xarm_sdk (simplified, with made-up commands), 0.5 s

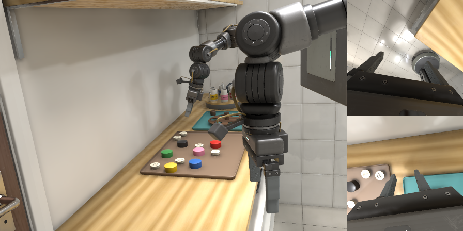R 573 -429 86, 33 -8 -94, -23 -97 0, 48. L 479 540 181, 0 0 -100, 0 -100 0, 110. Base. Camera 629 1113 504, 1 -96 -27, -99 2 -10
right.set_servo_cartesian([572.8, -429.2, 86.4, 179.9, -19.7, -13.1])
right.set_gripper_position(374)
left.set_servo_cartesian([479.5, 539.7, 181.5, -180.0, 0.0, 0.0])
left.set_gripper_position(850)
base.move(0.0, 0.0, 0.0)

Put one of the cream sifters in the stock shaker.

right.set_servo_cartesian([624.4, -312.2, 70.4, 180.1, -20.0, 5.9])
left.set_servo_cartesian([479.6, 540.0, 181.4, -180.0, 0.0, 0.0])
